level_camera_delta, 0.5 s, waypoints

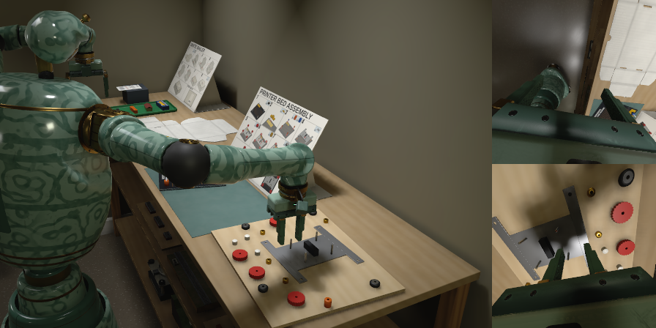R 113 650 1007, -1 100 1, -93 0 -38, 38. L -561 481 1671, 0 100 0, 94 0 34, 110. Base. Camera 720, 0 41 91, 100 -1 0

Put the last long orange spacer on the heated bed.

R569513323500503499500 L500500500 B500500500
